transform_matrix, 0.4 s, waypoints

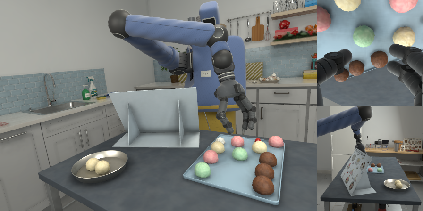R 698 67 121, 26 19 -95, -58 81 0, 58, tips 0 -41 177, 15 40 178, -15 40 178. Camera 1425 -34 371, -94 -26 -20, -25 96 -9
matrix: -0.772 -0.581 0.259 0.698 -0.550 0.814 0.187 0.067 -0.319 0.002 -0.948 0.121; gripper: 0.058; thumb: 0.000 -0.041 0.177; index: 0.015 0.040 0.178; middle: -0.015 0.040 0.178

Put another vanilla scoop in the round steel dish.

matrix: -0.775 -0.581 0.251 0.662 -0.551 0.814 0.184 0.136 -0.311 0.004 -0.950 0.087
